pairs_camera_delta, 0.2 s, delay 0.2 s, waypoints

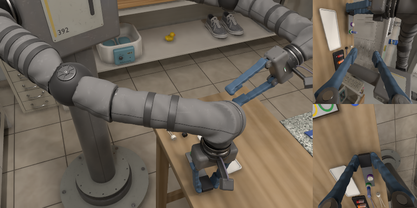R 134 214 728, 0 72 70, -96 19 -20, 31. L 219 -24 746, -81 58 12, -50 -56 -66, 44. Camera 695, 0 -72 -70

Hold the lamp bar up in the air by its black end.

R: position x=+5 y=-35 z=-7 rotation rx=-2.0 ry=-7.3 rz=-11.4 grip=-10 | L: position x=+2 y=+6 z=+6 rotation rx=-0.6 ry=-1.6 rz=+1.6
